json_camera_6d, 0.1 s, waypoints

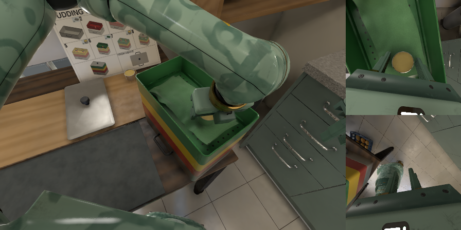R 378 53 358, 0 58 81, 98 18 -13, 28. L 91 -4 408, -6 26 96, 99 -11 10, 66. Base. Head 12 55. Camera 1309, 0 -57 -82
{"right": {"position": [0.378, 0.053, 0.358], "rotation": [0.221, -0.794, 0.566, 0.975, 0.182, -0.125], "gripper": 0.028}, "left": {"position": [0.091, -0.004, 0.408], "rotation": [-0.136, -0.958, 0.253, 0.989, -0.114, 0.097], "gripper": 0.066}, "base": [0.000, 0.000, 0.000], "head": [0.212, 0.959]}

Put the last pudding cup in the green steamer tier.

{"right": {"position": [0.378, 0.053, 0.359], "rotation": [0.215, -0.795, 0.567, 0.977, 0.178, -0.121], "gripper": 0.028}, "left": {"position": [0.091, -0.023, 0.382], "rotation": [-0.149, -0.955, 0.256, 0.986, -0.125, 0.106], "gripper": 0.066}, "base": [0.000, 0.000, -0.001], "head": [0.214, 0.958]}
